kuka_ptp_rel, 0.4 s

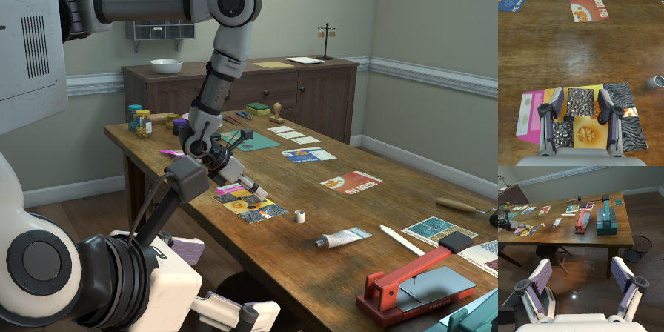R joints 124 41 87 56 -55 51, 625 -351 244, 43 79 -43, 83 -54 -16, 96. L joints 100 4 122 -150 -65 15, 479 368 27, 54 48 -69, 67 -74 1, 59. Torso joints 692. Camera 733 -737 510, -22 91 -35, 97 25 2

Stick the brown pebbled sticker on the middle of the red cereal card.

R: PTP_REL {A1 -0.14, A2 -0.22, A3 -0.16, A4 0.16, A5 -0.05, A6 0.09}
L: PTP_REL {A1 -1.71, A2 0.14, A3 -1.84, A4 -0.22, A5 0.37, A6 0.01}
